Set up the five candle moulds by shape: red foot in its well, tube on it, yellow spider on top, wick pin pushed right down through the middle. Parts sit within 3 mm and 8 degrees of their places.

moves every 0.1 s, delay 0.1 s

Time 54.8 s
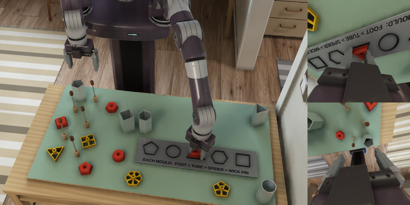C549 R433737501500600501401500514094e425621540 L544780428500600500421500561040e530681483

hold
hold
hold
L499500501500500500522
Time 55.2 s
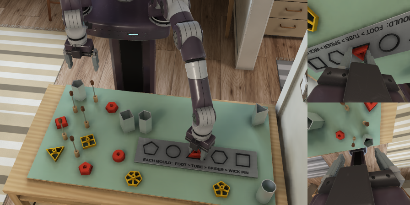C549 R433737501500600501401500514094e425621539 L544780428500600500421500561040e530681483

hold
L499498501
hold
hold
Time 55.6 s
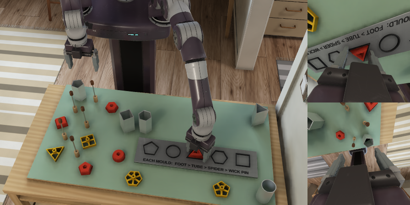C549 R433737501500600501401500514094e425621540 L544780428500600500421500561062e530681483

L500497502
L500492501
L499486502
L495477504
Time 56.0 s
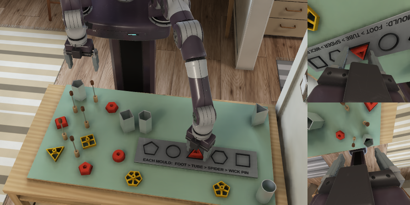C549 R433737501500600501401500514094e425621540 L544778428500600500421500561062e530680483

L489470508501500499506
L478469516501498499500
L466474525502497498500
L458480530503497498500
